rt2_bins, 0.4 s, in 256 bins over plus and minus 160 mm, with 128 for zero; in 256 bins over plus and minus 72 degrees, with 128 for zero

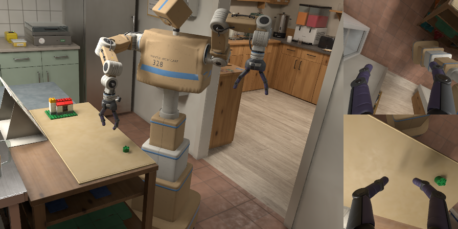R 473 -155 95, -1 0 -100, 20 98 0, 55, tips 0 -36 146, 0 35 147. L 300 503 381, 0 0 -100, 0 -100 0, 126, tips 0 75 146, 0 -74 147. Base. Camera 1818 656 831, -87 -31 -38, -37 93 9

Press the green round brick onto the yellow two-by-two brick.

0 132 142 119 128 128 129 144 128 128 128 128 128 128 128 128 128 128 128 128 0 128 128 128 128 128 128 128 128 128
